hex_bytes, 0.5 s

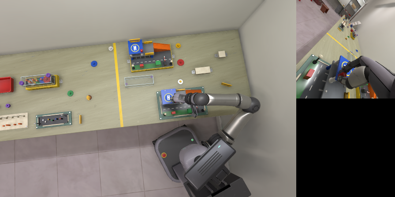R 161 1173 175, -6 100 1, -96 -6 26, 7, tips 14 28 104, 19 45 105, 7 49 104, -8 36 48. Base. Camera 1319, 0 99 16, 100 0 0

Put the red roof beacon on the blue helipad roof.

7FC7F4874800800800FFF8008008008007EF7E67FF80B80C8008007F1800800800
